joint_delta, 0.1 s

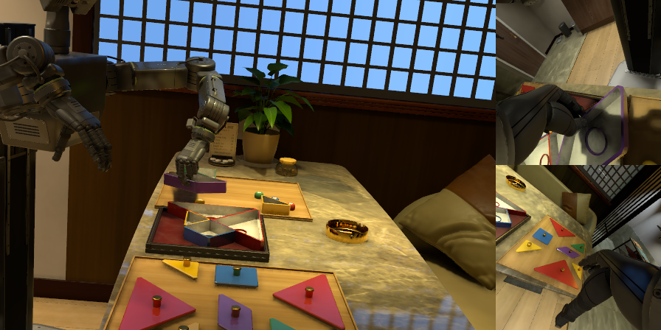R joints -65 73 92 125 88 -81 17, 365 -441 263, 0 0 -100, 100 0 0, 81, tips 13 -10 103, 18 89 104, 3 90 105, -11 90 102, -24 88 86. L joints 99 43 -109 114 115 -56 -53, 399 84 103, 5 12 -99, 38 91 14, 0, tips 13 -34 104, 19 -43 105, 5 -43 105, -8 -35 47, -18 -35 43. Torso joints 624. Base. Camera 881 -1416 539, -20 95 -23, 97 23 10

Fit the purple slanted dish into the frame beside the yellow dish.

R501501502499502497500500 L481394528453541450389500t506463474i495521488m498520487r500500500l500500500 T498 B500500500
